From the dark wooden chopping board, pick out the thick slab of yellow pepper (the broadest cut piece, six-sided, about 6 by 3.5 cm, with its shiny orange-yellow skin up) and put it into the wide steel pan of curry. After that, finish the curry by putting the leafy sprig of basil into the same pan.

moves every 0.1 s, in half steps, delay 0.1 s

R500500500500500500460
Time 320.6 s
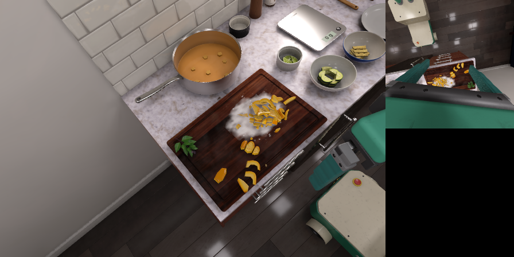C563 R549608277498600496405497469128e575570367

R493502500499502498460
R478508501497506500460
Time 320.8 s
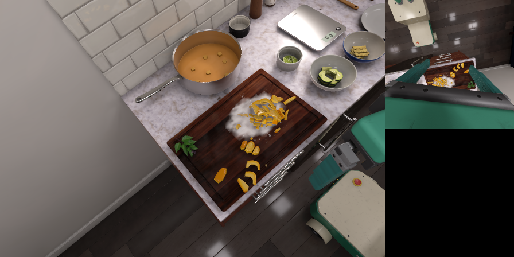C563 R549608277498600496405497469128e575570367

R460514503494510499500
R439522505492516499500
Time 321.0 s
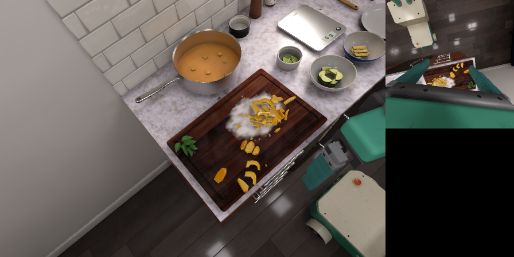C563 R545609277499600495404497472128e574571368

R419530505489520498500
R408534507486524498460
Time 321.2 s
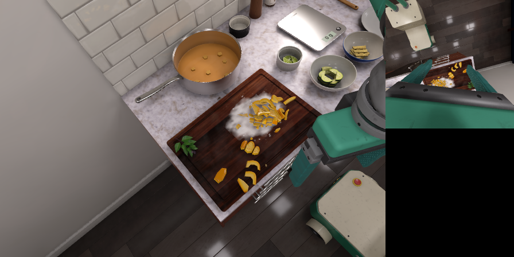C563 R538612278499600491402497479097e573574368

R402538506486526498460
R399540508484528499500
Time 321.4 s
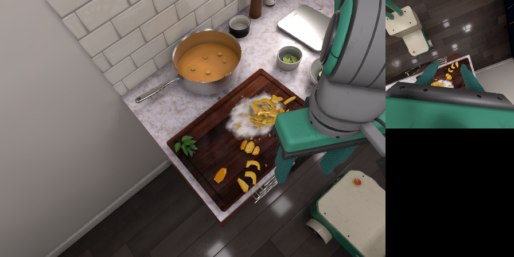C563 R525617279500599485400498491047e571580368

R400542510483528500500
R401544511481528502500
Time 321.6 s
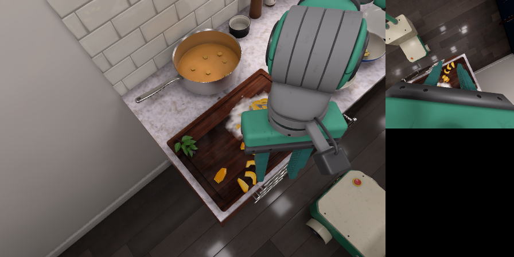C563 R516620280499598480400499499047e570583368

R404548512481530504500
R408550517481532504500
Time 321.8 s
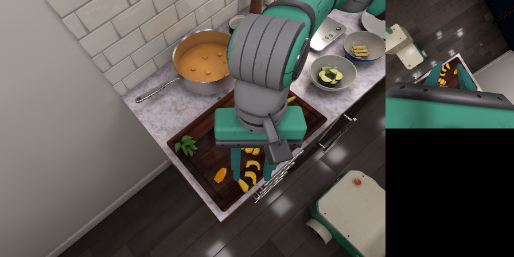C563 R506625281496596473400499510047e568588369

R417550519479532506500
R428552521478530507500
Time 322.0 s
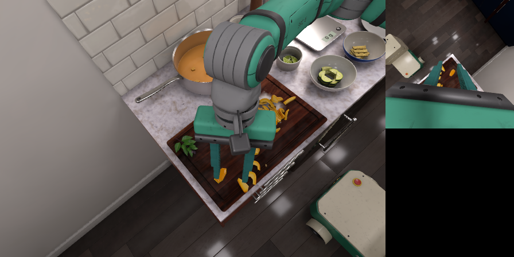C563 R496631283492594467402499522047e568593370

R449556525479530508500
R471560532477530510500
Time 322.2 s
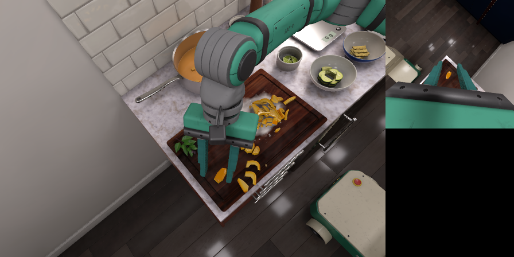C563 R489637285486591461405499533047e568600373

R505558536476528511500e559586576
R539560543478522511500e582594586
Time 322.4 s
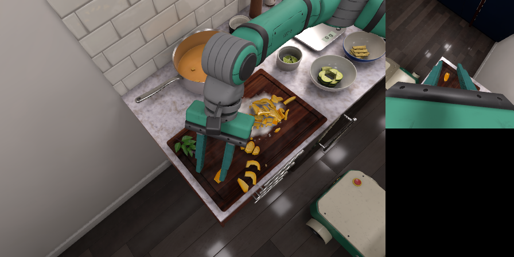C563 R487644289478587455410499543047e572607378

R558564541480520513500
R556570538481518512500
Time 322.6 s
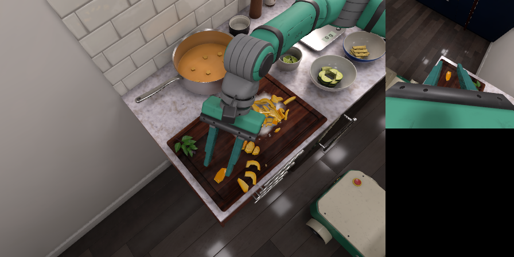C563 R492651294470582451414499550047e581617388

R538580531483518510500
R512592523486518508500
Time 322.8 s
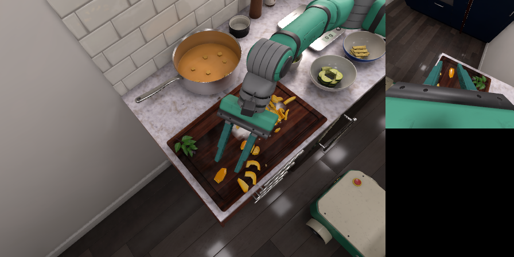C563 R499661298461575447419499558047e596633398

R488590511491514504500
R468578501496510501500
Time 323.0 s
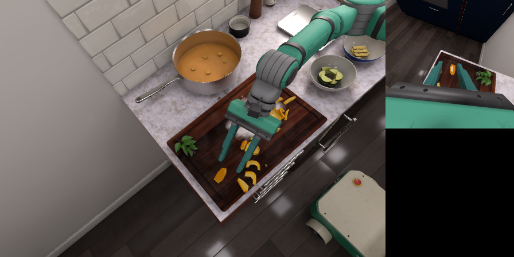C563 R498669300457573446421500562047e600639399

R468558497498506501500
R475538496500504500500
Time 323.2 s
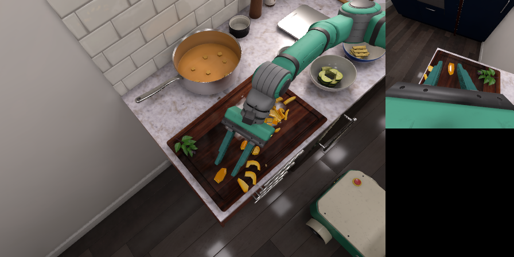C563 R494677300455572447423500564047e601645397

R486518498
R494508499
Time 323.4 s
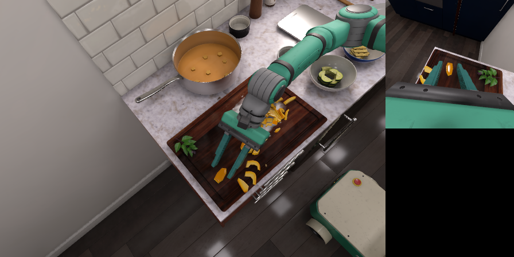C563 R492680299455572447424500565047e600647396

hold
hold
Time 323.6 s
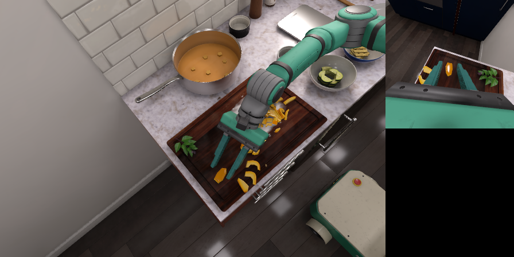C563 R492681299455572447424500565047e599648395

hold
R496508498
R492516493
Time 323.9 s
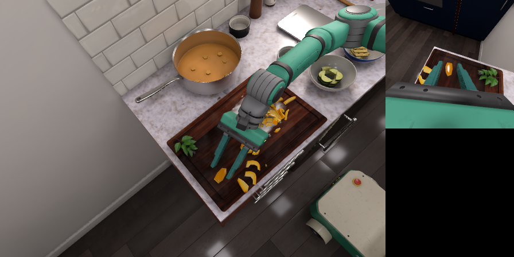C563 R492681299455572447424500565047e599648395

R494522492
R497522490
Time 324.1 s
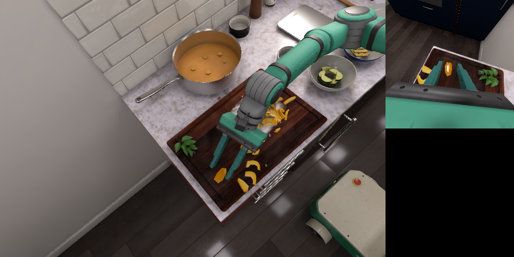C563 R491683299455572447424500565047e599648395

R495522496
R496518498
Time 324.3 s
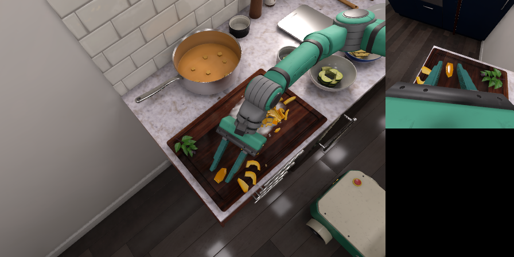C563 R491685297455572447424500565047e598650394

R498510501
R500504503
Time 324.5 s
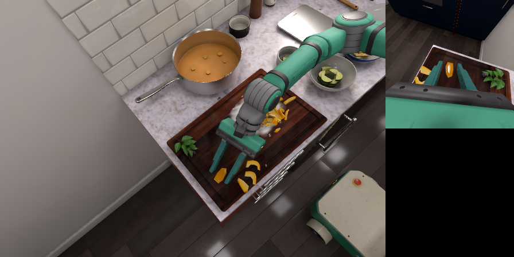C563 R490687297455572447424500565047e598651393

hold
R500500500500500500497
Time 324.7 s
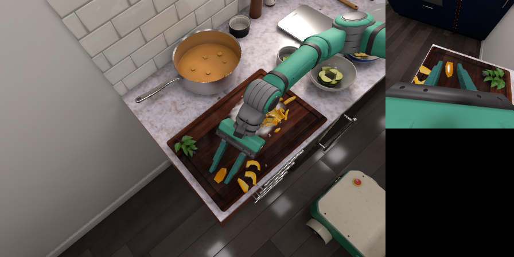C563 R490688298455572447424500565047e598651393

R500500497500500500496
hold
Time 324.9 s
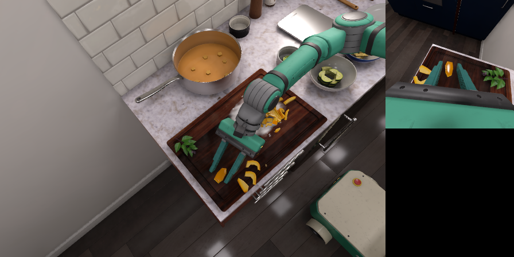C563 R490688298455572447424500565043e598651393

R499500498500500500497
hold
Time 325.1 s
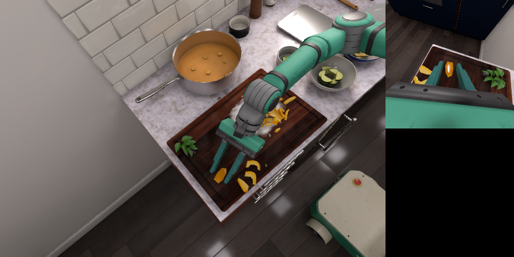C563 R490688297455572447424500565040e598651393

R500498500500500500497
hold
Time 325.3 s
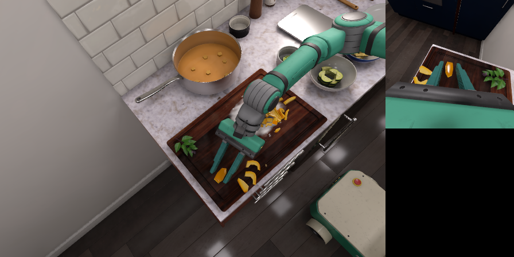C563 R490688297455572447424500565040e598651393

R500500500500500500497
hold
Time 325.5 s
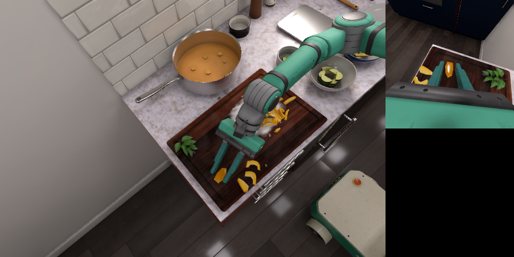C563 R490688297455572447424500565037e598651393

R500500500500500500497
hold
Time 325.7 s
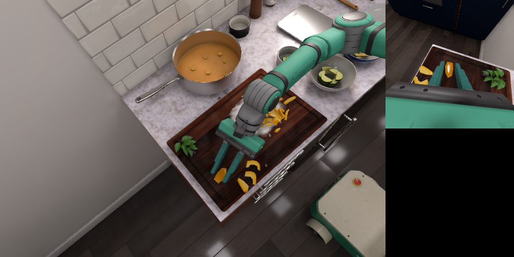C563 R490688297455572447424500565034e598651393

R500500500500500500497
hold
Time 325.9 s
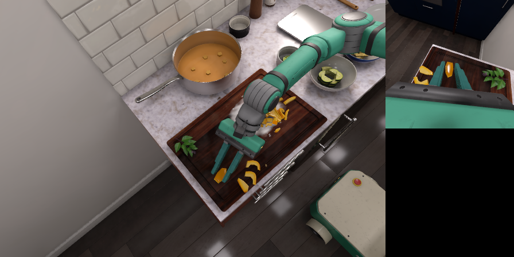C563 R490688297455572447424500565031e598651393

R502500499500500500497
hold
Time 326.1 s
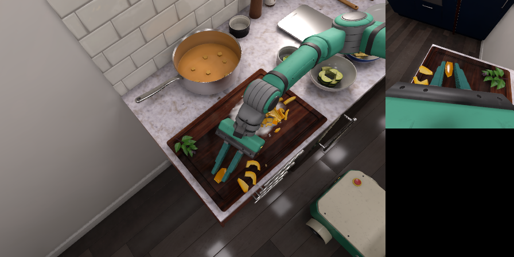C563 R490688298455572447424500565028e598651393

R500500500500500500497
hold
hold
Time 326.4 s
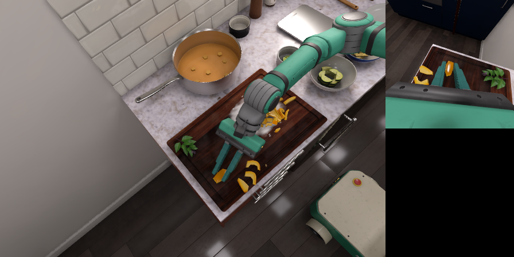C563 R490688298455572447424500566025e599651393

R499500498500500500496
R500500500500500500509
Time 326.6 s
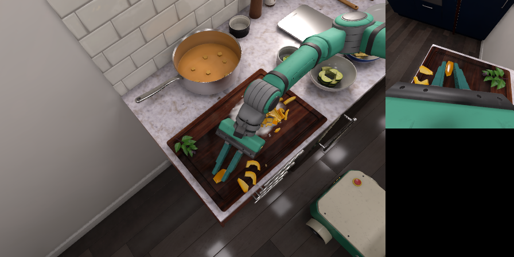C563 R490688297455572447424500565025e598651393

hold
hold
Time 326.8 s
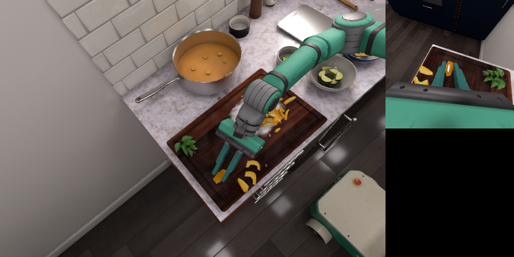C563 R490688297455572447424500565024e598651393

hold
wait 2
R500482503
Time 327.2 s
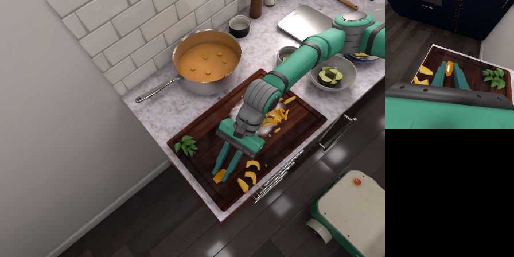C563 R490688297455572447424500565025e598651393

R499464508500502500500
R498448527500506500500
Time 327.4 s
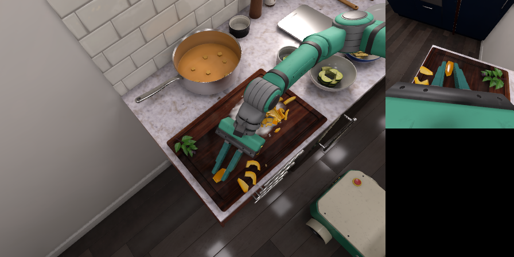C563 R490684299454572448425500566025e598649394

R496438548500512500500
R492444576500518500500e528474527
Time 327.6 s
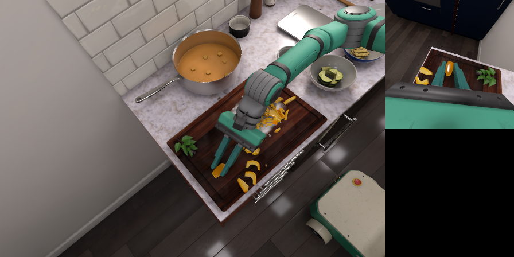C563 R490679301453572449427500568025e598647395

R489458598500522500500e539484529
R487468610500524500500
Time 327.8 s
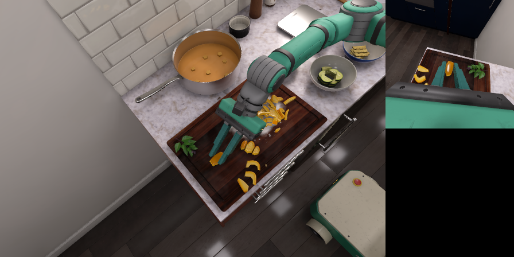C563 R489674310449572452432500573025e601644398

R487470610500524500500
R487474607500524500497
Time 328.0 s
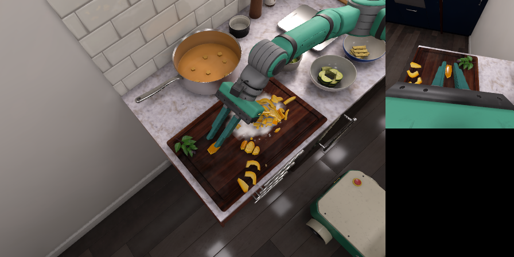C563 R487670323445572457439500579024e606642401

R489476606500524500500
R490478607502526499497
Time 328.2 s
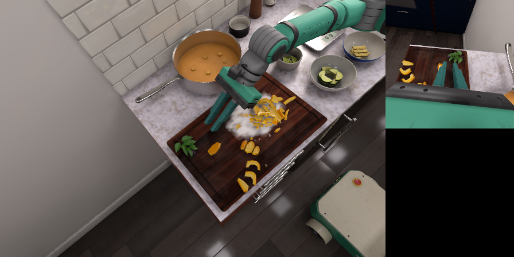C563 R486667335441572462446501584021e610641404

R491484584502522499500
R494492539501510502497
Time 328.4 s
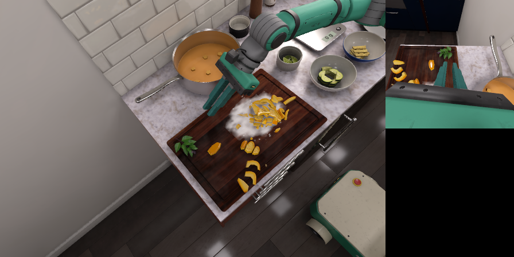C563 R485665346438572468455500589017e614639406

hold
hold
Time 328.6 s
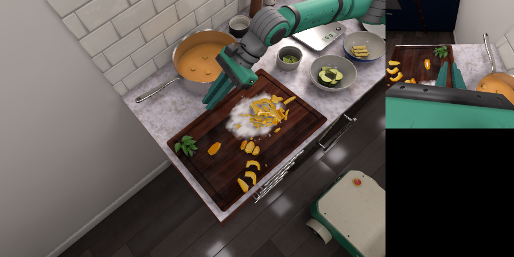C563 R485664349437572470457500590014e616638407

R502504489500496500533
R504510475500492500500
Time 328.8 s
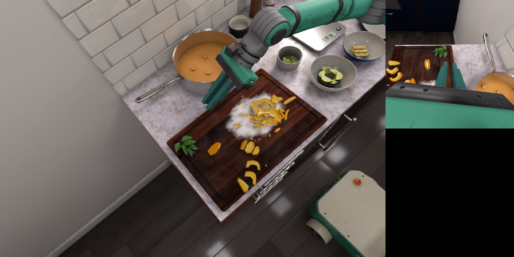C563 R485665348437572470456500590016e616638407

R506520458500488500500
R508528444500484500500
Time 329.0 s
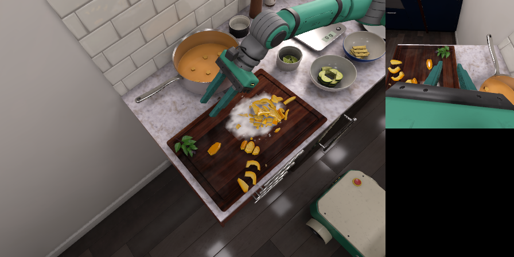C563 R485667344439572467452500588047e614639406

R509536428500480500500
R511542422500478500500
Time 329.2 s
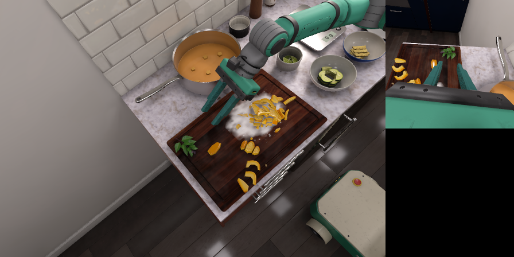C563 R486670338441572463447500585047e614641405

R511542432500480500500
R509540446498484501500
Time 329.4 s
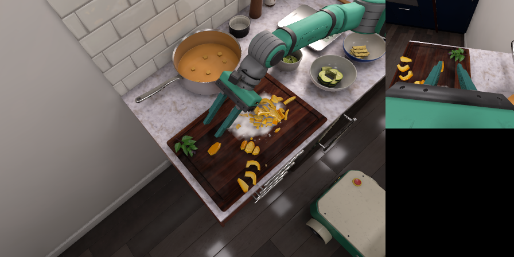C563 R487675330444572459440500580047e611643404

R505532466498490501500
R502524483
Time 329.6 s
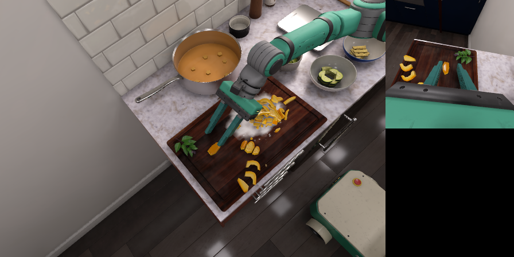C563 R488679325446571455436500577047e610646402

R501512494
R500504497
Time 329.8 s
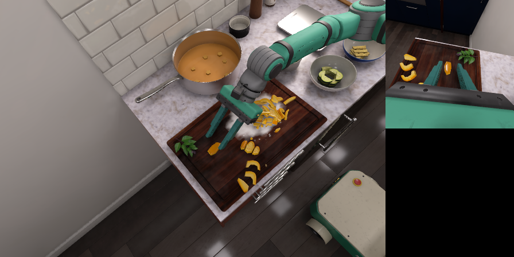C563 R488681323446571455436500577047e610648401

R499500498
hold
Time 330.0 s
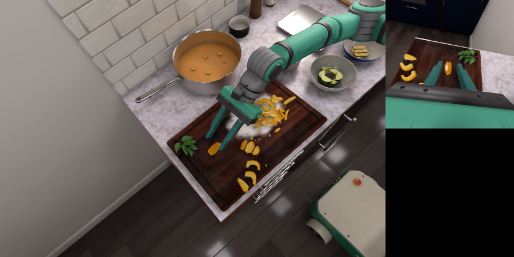C563 R488681323446571455435500576047e610649401

hold
hold
R502498503
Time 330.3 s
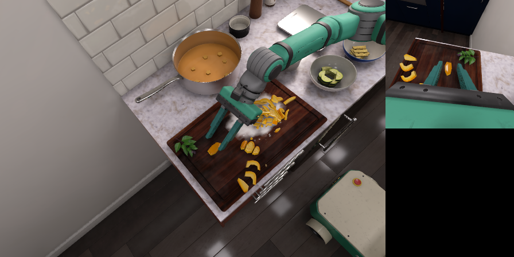C563 R488681323446571455435500576047e610648401

R501498504
hold
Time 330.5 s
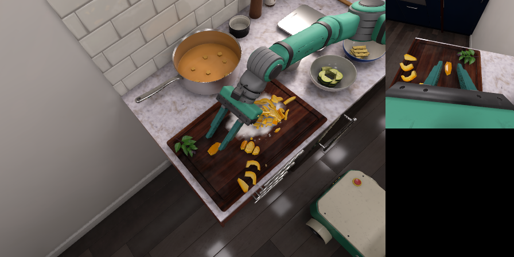C563 R488681323446571455436500576047e610648401

R500500500
R502500496
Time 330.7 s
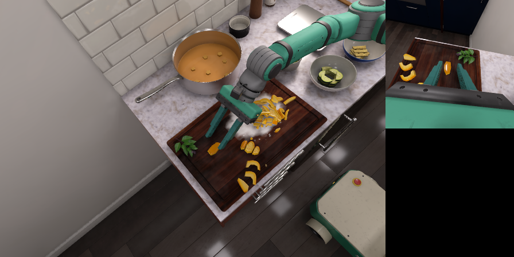C563 R488681323446571455435500576047e610648401

R500500500
R497502500
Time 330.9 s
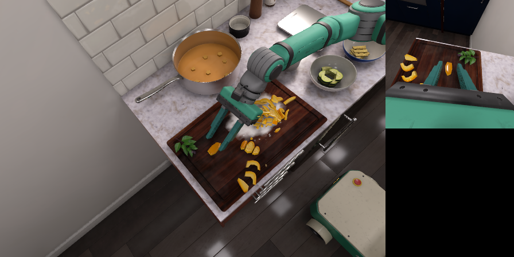C563 R488681322446571455435500576047e610648401

R495508496
R494516489
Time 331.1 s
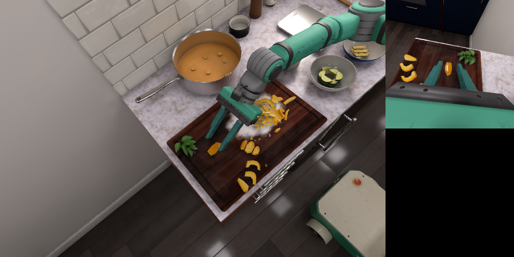C563 R488681323446571455436500577047e610648401

R494520489
R496522491
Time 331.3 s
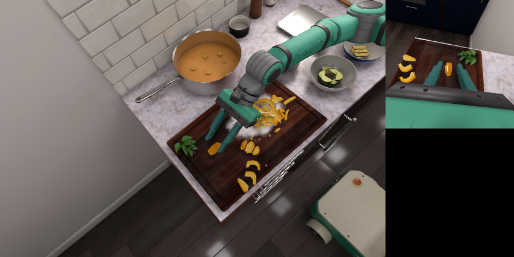C563 R487683322446571455436500577047e609649400

R497522492
R498516494
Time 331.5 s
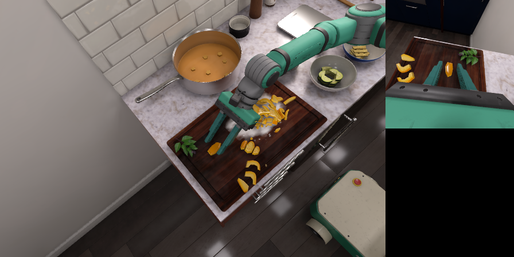C563 R487686321446571455436500577047e609651400

hold
hold
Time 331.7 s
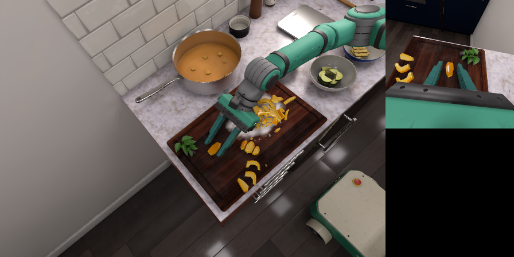C563 R487687320446571455436500576047e608652399

R500498500500500500497
R500500500500500500496
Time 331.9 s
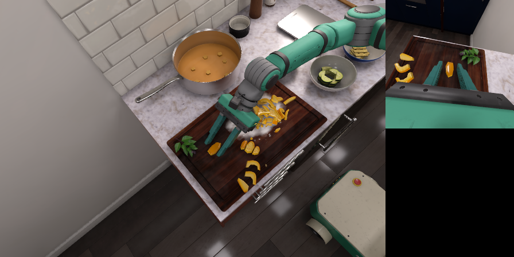C563 R487687320446571455436500576047e608652399

hold
R500500500500500500497
